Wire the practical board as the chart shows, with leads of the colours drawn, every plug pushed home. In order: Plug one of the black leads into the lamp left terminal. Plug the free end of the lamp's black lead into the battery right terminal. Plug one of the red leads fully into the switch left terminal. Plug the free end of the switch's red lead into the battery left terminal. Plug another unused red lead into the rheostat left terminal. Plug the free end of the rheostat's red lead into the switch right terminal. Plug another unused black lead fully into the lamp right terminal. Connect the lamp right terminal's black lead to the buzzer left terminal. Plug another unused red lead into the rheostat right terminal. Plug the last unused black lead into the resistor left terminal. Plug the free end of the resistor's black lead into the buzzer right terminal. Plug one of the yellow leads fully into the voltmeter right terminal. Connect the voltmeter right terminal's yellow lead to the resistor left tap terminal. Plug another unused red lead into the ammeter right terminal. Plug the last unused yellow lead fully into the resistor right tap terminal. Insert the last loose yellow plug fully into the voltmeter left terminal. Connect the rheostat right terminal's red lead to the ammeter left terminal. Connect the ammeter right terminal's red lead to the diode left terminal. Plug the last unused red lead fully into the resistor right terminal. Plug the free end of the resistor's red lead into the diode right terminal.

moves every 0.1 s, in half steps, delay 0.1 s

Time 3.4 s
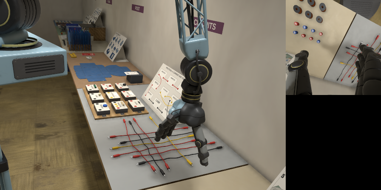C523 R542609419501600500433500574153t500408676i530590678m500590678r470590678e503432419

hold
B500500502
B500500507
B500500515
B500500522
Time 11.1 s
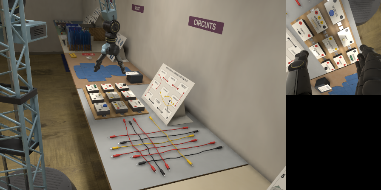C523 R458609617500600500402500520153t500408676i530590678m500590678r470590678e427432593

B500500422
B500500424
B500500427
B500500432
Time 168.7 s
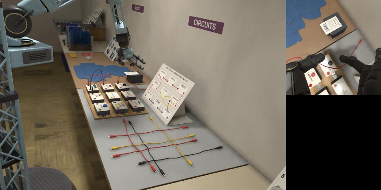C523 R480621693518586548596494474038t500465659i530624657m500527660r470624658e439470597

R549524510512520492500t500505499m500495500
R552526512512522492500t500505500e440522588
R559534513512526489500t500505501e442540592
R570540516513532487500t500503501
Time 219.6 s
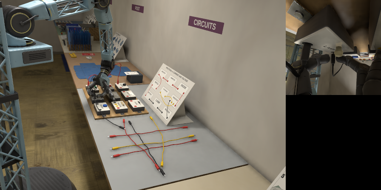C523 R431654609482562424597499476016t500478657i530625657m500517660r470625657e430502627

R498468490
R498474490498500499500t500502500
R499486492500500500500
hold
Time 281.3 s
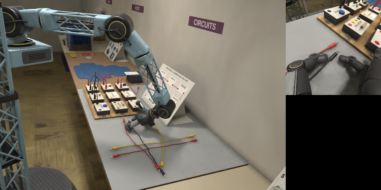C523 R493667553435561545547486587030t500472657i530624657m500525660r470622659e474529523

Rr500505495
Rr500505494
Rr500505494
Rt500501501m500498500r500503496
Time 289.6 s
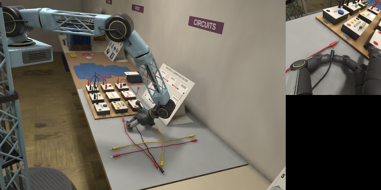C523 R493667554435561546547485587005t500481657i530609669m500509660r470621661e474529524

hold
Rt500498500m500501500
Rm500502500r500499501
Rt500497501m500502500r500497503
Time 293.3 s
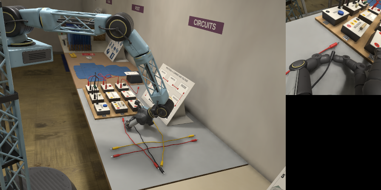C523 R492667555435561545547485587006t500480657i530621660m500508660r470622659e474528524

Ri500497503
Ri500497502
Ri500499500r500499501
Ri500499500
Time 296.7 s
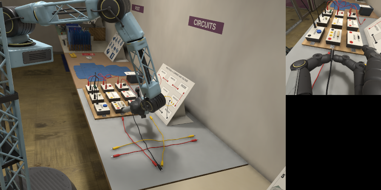C523 R492642555458551575587499549004t500481658i530595676m500508661r470597675e468505507

R494390501528514513500t500511494m500482488
R494384501531514513500t500512493m500480486
R496384502531512513500t500514492m500478484
R494386508534512512500m500477483
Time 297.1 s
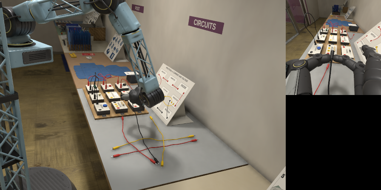C523 R491618556463532587592498540004t500481658i530595676m500508661r470594676e462495496

R490390512534510512500t500516491i500501499m500475483r500501500e477470465
R484398523532508511500m500475482r500502499
R481404536532504511500t500517490m500474481
R476420548528500510500m500473480
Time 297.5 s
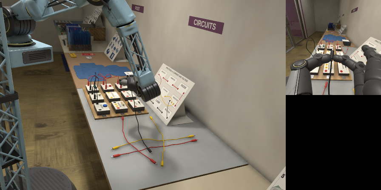C523 R488596561467510594594496534004t500481658i530596676m500508662r470596676e457488490

R473436555519496508500
R467462566507492504500t500517489i500499500m500472479r500499501
R463484570496488499500t500516490i500499501m500474480r500498501
R463510570481486492500t500513492i500497502m500478485r500496502
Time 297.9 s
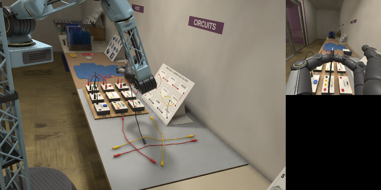C523 R481587574462503592592496538004t500481659i530595676m500508662r470596676e457483495

R465528567467486486500t500510494i500495502m500484489r500495502
R470540555454486480500t500511493i500497501m500481487r500498501
R474544544447490477500t500513492i500501500m500479485
R478548533440492472500t500514491m500477483r500502499
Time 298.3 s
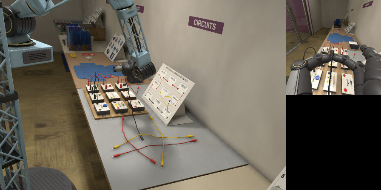C523 R475596585456534583588498547004t500481658i530592677m500508662r470592677e455470512

R480548530439492470500t500516490i500502499m500475481
R483546527440494472500t500517489m500473479
R484542526445494473500e456434601
R485540521448494472500e456446601
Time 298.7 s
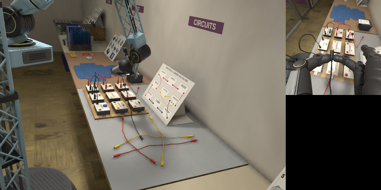C523 R471607591463572559586502551004t500482658i530594676m500508662r470594677e447455533

R486538520450494472500e457456596
R485538521452496473500e460464592
R485532519458496476500e466474586
R489524514464496481500e468482583
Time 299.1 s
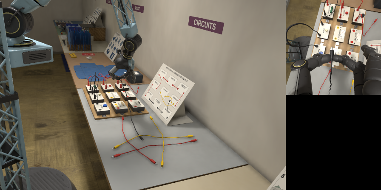C523 R469615594477592531585504553004t500482658i530594676m500508662r470594676e440448551

R493522512468498482500e468490585
R491522511468498482500e466494594
R490522512470498483500e464498597
R491520511473498486500e464504597
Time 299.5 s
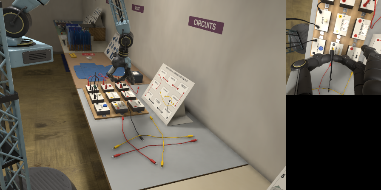C523 R468620596488599511585505553004t500481658i530594676m500508662r470594676e434446569

R494518508475498487500e461508597
R494518508475498487500e457510599
R492518509475498487500e454516602
R491520508475498487500e450522604
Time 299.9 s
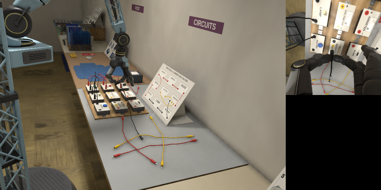C523 R467624598497600494585506553004t500481659i530594676m500508662r470594676e426449588

R492522506476500485500e448528607
R492524506476500485500e444536609
R494522508473498486500e441542607
R495524506473498486500e437548604
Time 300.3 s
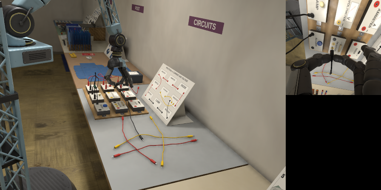C523 R466628599506597478585506552004t500481659i530594676m500508662r470594676e416455608

R495528506473500486500e435558607
R494538508470500483500e431576615
R492546509467500480500e429592615
R495550509465500479500e428604609
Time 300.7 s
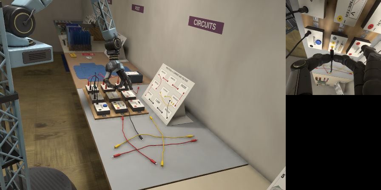C523 R465635601517590459586507551004t500481659i530594676m500508662r470594676e404469629

R496554507468502482500
R496554505473502486500
R499542502482500490500
R498526499
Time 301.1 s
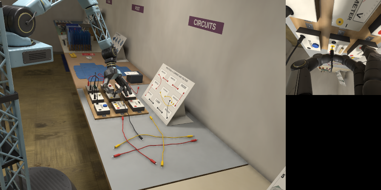C523 R464645602524579444587508548004t500481659i530594676m500508662r470594676e394489645

Rt500515491m500475481
R500504497t500512493i500497501m500480486r500497501
Rt500509495i500496502m500485490
Ri500499501r500499501
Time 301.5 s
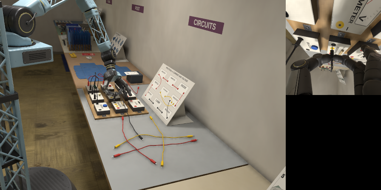C523 R464647602525578443587507548004t500481659i530592677m500508662r470592677e393491646

R501498498i500501500r500501500
R501492498503500500500i500502499
R501486498504500501500
R502476494507502504500
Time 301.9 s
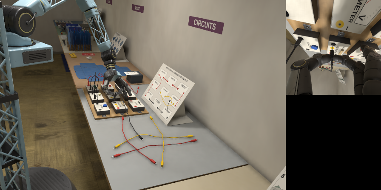C523 R464645602525579444587507549004t500481659i530593677m500508662r470593677e393489645

R504466493513502506500i500501499r500501499
R506456489519502505500t500510494m500483488r500502499
R507450488523502506500t500512493i500501500m500481486
R508450484529502509500t500513492i500501500m500478484
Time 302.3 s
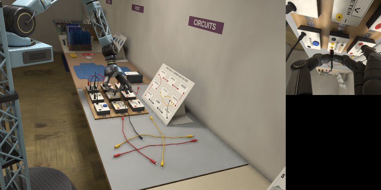C523 R465637600521587455587504548004t500481659i530594676m500508662r470594676e400474635

R509454479534502512500t500515491m500476482e568404393
R509464479531502513500t500516490m500474480e565424396
R508476484524502512500t500517489m500472478e563444402
R507482488522502511500e562454403
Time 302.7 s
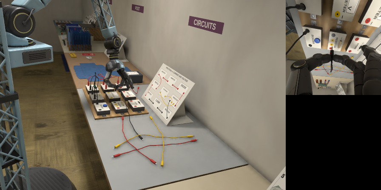C523 R467630597514595473588500548004t500481659i530595676m500508662r470595676e412458615

R509482486522500511500e563458399
R509484486522500511500e561464398
R507486488521500512500e558472398
R506488489521500512500e554478397
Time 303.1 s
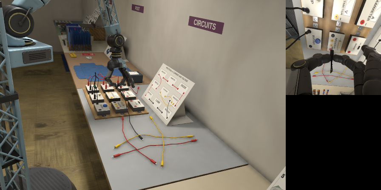C523 R468626595508599488587499549004t500481659i530595676m500508662r470595676e423450595

R506490487520500514500e551484397
R506490487518500512500e548488397
R507490488520500511500e546492398
R507490488521500512500e543494398
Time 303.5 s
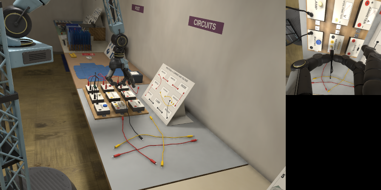C523 R469624593500600501587499549004t500481659i530595676m500508662r470595676e432447576

R507488488521500512500e541500397
R507488488521500512500e538504397
R507490488523500513500e536508400
R507490488523500513500e532512405
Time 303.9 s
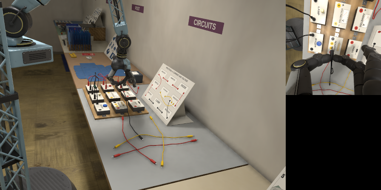C523 R471621590492599515587500549004t500481659i530595676m500508662r470595676e439447556

R509490489523500513500e528514409
R509488486524500515500e525518409
R510486482529500519500e528524404
R513484477533500520500e527530401
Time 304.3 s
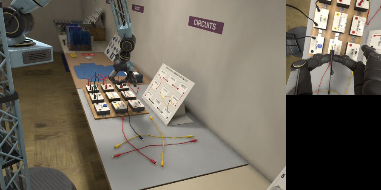C523 R472619588482594531587500550004t500481659i530595676m500508662r470595676e443450538

R516482477535500521500e528536409
R517476470541500526500e530546413
R525468461550500531500e536562400
R532464449557502534500e538582378
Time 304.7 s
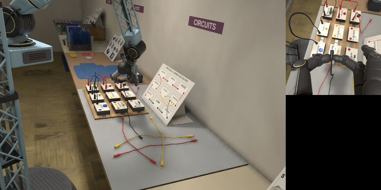C523 R476613582467577555586501551003t500481659i530595676m500508662r470595676e449458520

R537458437560504537500
R539454431560504537500
R540450429562504535500
R540448427560504534500
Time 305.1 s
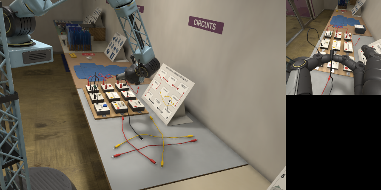C523 R483602569455540580587501549003t500481659i530595676m500508662r470595676e454478495

R540444427556504533500
R539438428550504531500
R535434433544504526500
R535428433536502519500
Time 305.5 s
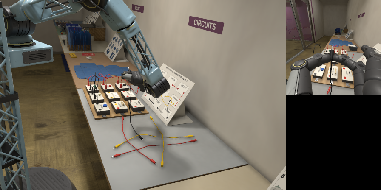C523 R491588554453501588588501547003t500481659i530595676m500508662r470595676e455496479

R533422434528500516500
R534416440523500513500e480520455
R531414443518500512500e465524432
R529414449516500508500e464520437
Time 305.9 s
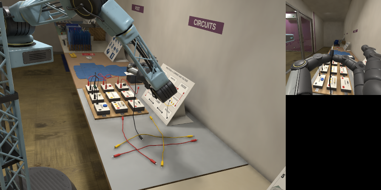C523 R498570541454484587588501547004t500481659i530595676m500508662r470595676e450500469

R525414461515500507500e466514446
R518420484511500506500e474502463
R513426503508500506500e483486483
R507436524
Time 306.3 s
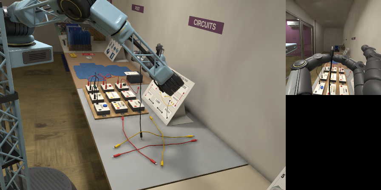C523 R502553536454476586588501547004t500481659i530595676m500508662r470595676e444499462

R501448543t500515491i500498501m500478484r500498501
R495460556t500511493i500495502m500483488r500495502
R494472560t500509494i500497501m500486490r500497501
R494482557i500499500r500499500
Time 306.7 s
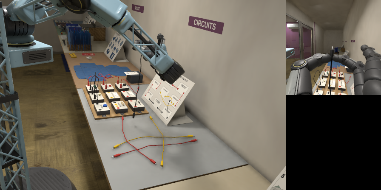C523 R502544547455475586588502547004t500481659i530591678m500508662r470591678e444492465

R494488552i500502499r500502499
R495492537
R497494526
R499498514
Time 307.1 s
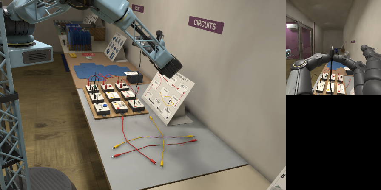C523 R501543555455475585588502547004t500481659i530593677m500508662r470593677e445490468

R498498506
hold
hold
hold
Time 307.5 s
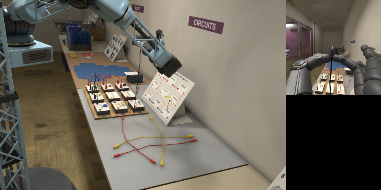C523 R501542556455475586588502547004t500481659i530593677m500508662r470593677e445490468

hold
hold
hold
hold
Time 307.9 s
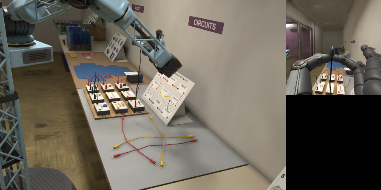C523 R501542556455475586588502547004t500481659i530593677m500508662r470593677e445490468

hold
hold
hold
hold
